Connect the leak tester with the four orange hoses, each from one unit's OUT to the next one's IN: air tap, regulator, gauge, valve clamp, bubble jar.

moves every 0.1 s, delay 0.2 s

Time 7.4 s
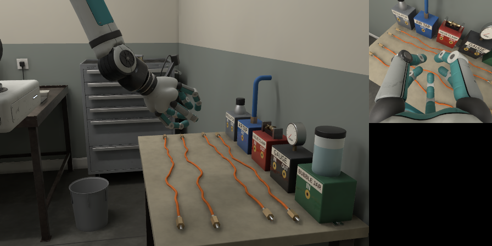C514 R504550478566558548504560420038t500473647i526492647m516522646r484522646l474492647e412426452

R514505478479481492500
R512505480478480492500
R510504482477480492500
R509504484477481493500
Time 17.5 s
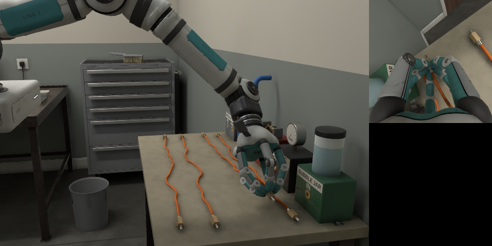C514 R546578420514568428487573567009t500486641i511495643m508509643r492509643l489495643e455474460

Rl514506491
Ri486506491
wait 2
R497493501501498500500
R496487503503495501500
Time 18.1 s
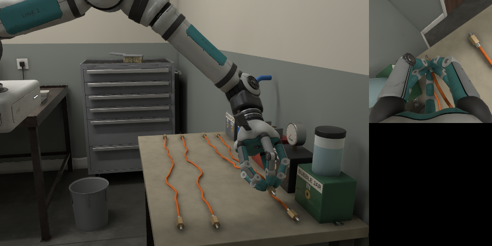C514 R546575420514568428487573567009t500486641i511495644m508509643r492509643l489495644e455472460

R494484507505491502500
R492487509507488503500
R491489511508486503500
R490492511509485503500t500506497i484507488m489487489r511487489l516507488
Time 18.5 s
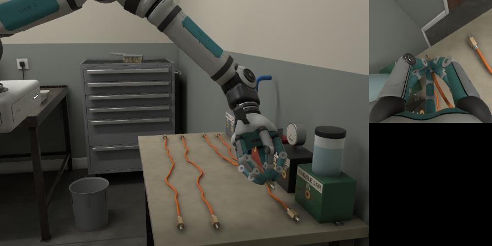C514 R545571422518571432481570568009t500486641i511495644m508509643r492509643l489495644e451465459

R490493512508485503500t500507496i481508486m488485487r513485487l519507486
R491494512508484502500t500509495i479508484m486483485r514483485l521508484
R492496512508484501500
R491497511508484500500t500510495i478509484r514483485l522509484
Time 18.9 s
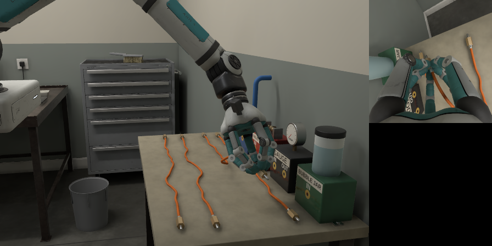C514 R541568427528579446462561570008t500487641i511495643m508509643r492509643l489495643e444454457

R492497512508484499500m486483485
R492498512507483499500
R492499512506483498500t500510494m485482484r515482484
R493500512506483497500i477509483l523508483
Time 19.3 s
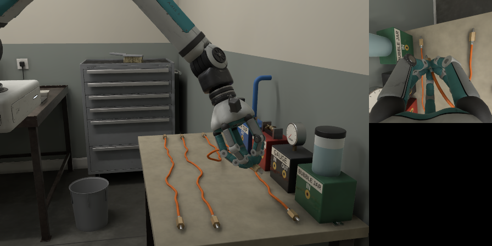C514 R538567433539585464445553565008t500488642i511495644m508509643r492509643l489496644e438445455

R494500512506483496500
R494501512506484495500
R494502512505484493500
R494504513504484492500
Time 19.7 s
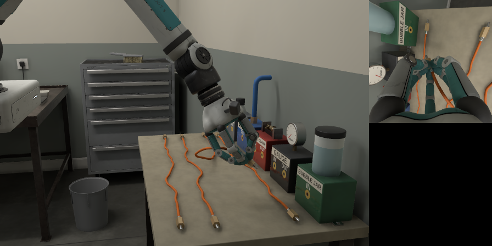C514 R535567439549585482432550553008t500488642i511495644m508508643r492508643l489495644e433441452

R495505515503484492500
R496505515503485491500
R497507515502485490500
R499508515501485489500
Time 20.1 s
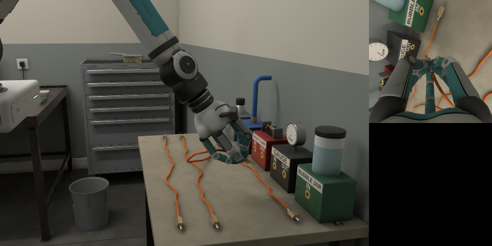C514 R534568445560580501426555539008t500488642i511495644m508508643r492508643l489495644e432440450

R501510515501486489500
R503511514500487488500
R506514513499488487500t500508496i480508486m486484487r513484487l520508486
R510515512499489486500t500506497i483507489m488487490r511487490l517507489
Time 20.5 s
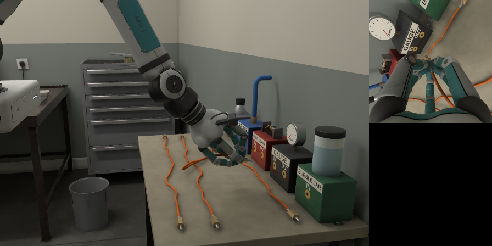C514 R534572453570570516429566524008t500488642i511495644m508508643r492508643l489495644e435443448

R515516511499491488500t500508495i480508486m487484487r513484487l520508486
R518515509499494491500t500506497i483507489m489487489r511487490l517507489
R518511506
R516506503t500507496i482507488m488486488r512486488l518507488
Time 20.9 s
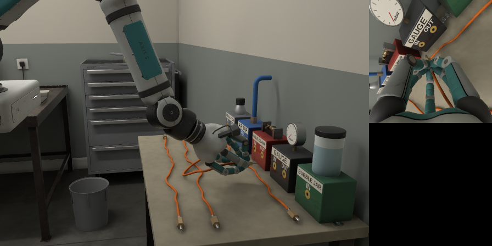C514 R539578458578556528439578513008t500487642i511495644m508508644r492509644l489495644e443453446

R510502502t500506496i483507488m488487489r511487489l517507488
R504501501
R501499500500500499500
hold
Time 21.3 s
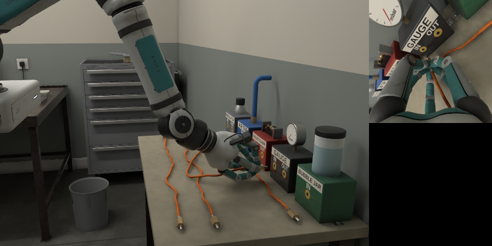C514 R546582461579553529442581511008t500487643i511495645m508508644r492509644l489495645e448459447

R499499499
hold
hold
hold
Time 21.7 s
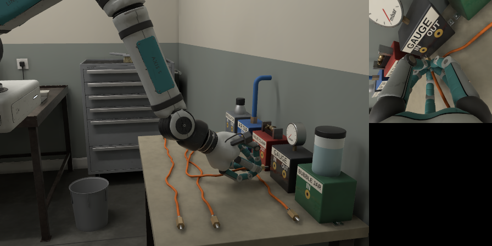C514 R546582461580553529443581511008t500487642i511495645m508508644r492509644l489495645e448459447

R500498500
R502498500
R504497501499500501500
R504497501
R505497501
R505498501500501500500
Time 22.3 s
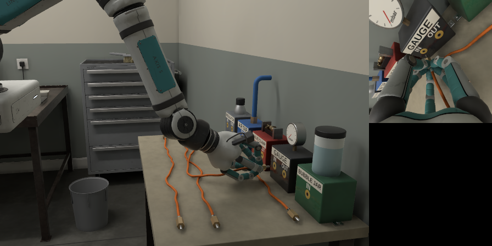C514 R547582461579553529442581510008t500487642i511495645m508508644r492509644l489495645e448459447

R505499501
R504499501
R504499500
R505498500
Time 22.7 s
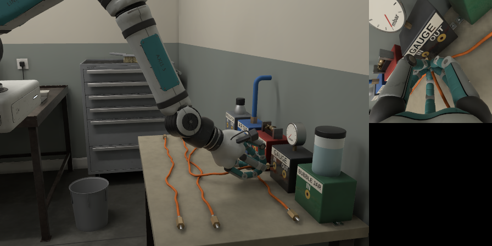C514 R550581462579554528442581511008t500487642i511495645m508508644r492509644l489495645e448460448

R505498501
R506497501t500507496i482507487m487485488r512485488l519507487
R507497500t500509495i479508485m486483486r514483486l521508485
R508496501t500511494i477509483m484481484r515481484l523508483
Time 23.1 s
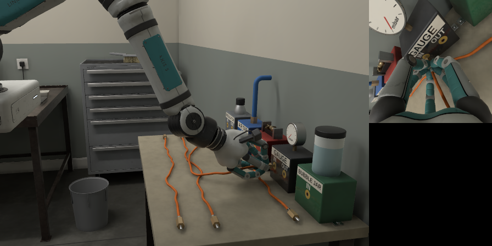C514 R551581462579554528441580511008t500487642i511495645m508509644r492509644l489496645e449460448

R509497501t500511493i476509482m484480482r516480482l525509482
R510495501t500511493
R511495501
R513494501
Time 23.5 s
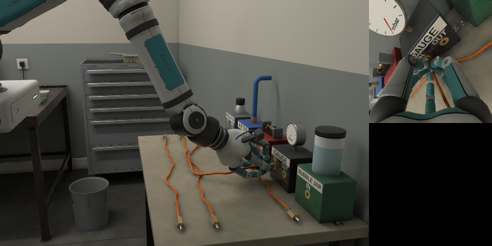C514 R553581462579555528441580510007t500489642i511496644m508509645r493509644l489496644e449461448

R515494502i475508482
R516494502
R515495502
R517494502m483479481l525507481
